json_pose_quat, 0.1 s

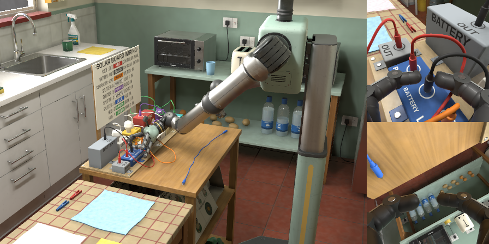R 391 -308 104, 18 -56 -81, 89 -27 38, 20, tips 0 -19 129, 23 103 129, 0 19 130, -23 95 135. L 681 145 78, 58 74 -34, 78 -62 -2, 15, tips 0 17 129, 23 -103 129, 0 -15 131, -23 -101 131. Base. Camera -57 1860 947, 25 -89 -37, -96 -28 1
{"right": {"position": [0.391, -0.308, 0.104], "rotation": [0.297, 0.791, 0.528, -0.087], "gripper": 0.020, "thumb": [0.000, -0.019, 0.129], "index": [0.023, 0.103, 0.129], "middle": [0.000, 0.019, 0.130], "ring": [-0.023, 0.095, 0.135]}, "left": {"position": [0.681, 0.145, 0.078], "rotation": [0.255, -0.740, -0.352, -0.514], "gripper": 0.015, "thumb": [0.000, 0.017, 0.129], "index": [0.023, -0.103, 0.129], "middle": [0.000, -0.015, 0.131], "ring": [-0.023, -0.101, 0.131]}, "base": [0.000, 0.000, 0.000]}

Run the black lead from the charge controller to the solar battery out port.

{"right": {"thumb": [0.000, -0.020, 0.129], "index": [0.023, 0.102, 0.129], "ring": [-0.023, 0.100, 0.131]}, "left": {"position": [0.680, 0.147, 0.078], "gripper": 0.014, "thumb": [0.000, 0.017, 0.128], "ring": [-0.023, -0.103, 0.129]}}
